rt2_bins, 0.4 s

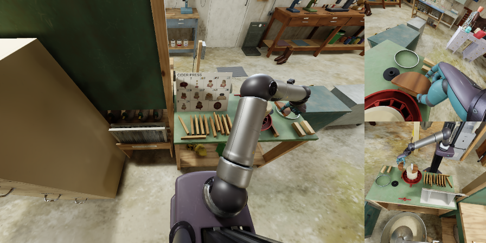R 510 -528 193, 26 0 -97, -1 -100 0, 31, tips 15 15 124, 14 77 125, 6 45 63, -10 43 56, -22 42 51. Base. Camera 16 149 773, 59 -2 -81, -3 -100 0

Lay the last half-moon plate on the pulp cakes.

0 143 173 152 128 128 128 214 128 128 128 128 128 128 128 128 128 128 128 128 128 128 128 128 128 128
